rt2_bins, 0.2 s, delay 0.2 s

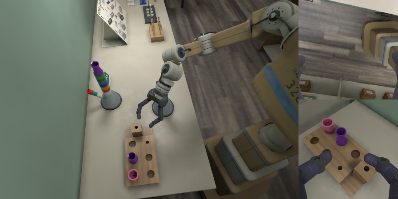R 533 -245 199, 66 40 -63, 52 -86 -1, 48, tips 0 -33 146, 0 32 146. L 336 464 528, 0 0 -100, 0 -100 0, 126, tips 0 75 146, 0 -74 147. Base. Camera 594 71 888, -14 -51 -85, -94 34 -5

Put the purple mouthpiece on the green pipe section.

0 151 149 111 128 128 115 157 128 128 128 128 128 128 128 128 128 128 128 128 0 128 128 128 128 128 128 128 128 128
